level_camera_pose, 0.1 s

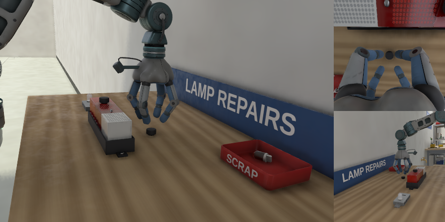R -31 221 752, 0 100 0, 36 0 93, 47, tips 0 -33 157, 33 0 157, 0 33 157, -33 0 157. Base. Camera 1130, 1 27 96, 100 -5 0
R492555438500600500536500593047t500500500i500500500m500500500r500500500 B500500500

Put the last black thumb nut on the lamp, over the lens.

R492562438500600500536500593047t500500499m500501500r499500500
